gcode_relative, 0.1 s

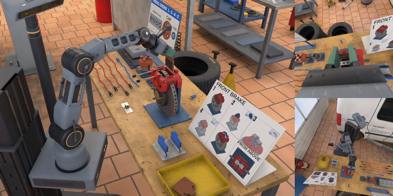R 481 416 385, 72 39 -57, 48 -88 0, 25. Base. Camera 477 -884 1034, -7 81 -58, 100 8 -1

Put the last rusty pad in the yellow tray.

G91 G1 X6.2 Y-18.6 Z2.2 A-0.2 B0.6 C-2.3 S0.0
